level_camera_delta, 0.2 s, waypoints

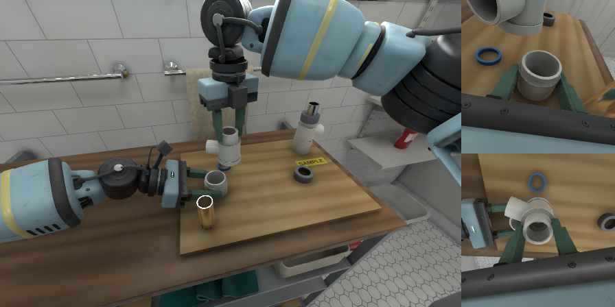R -4 207 347, 0 100 1, 88 0 48, 42. L -43 334 299, 91 34 23, 24 1 -97, 57. Base. Camera 371, 0 61 79, 100 0 0

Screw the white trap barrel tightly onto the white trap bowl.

R476501467499491501490 L500500500500500499490 B499500500
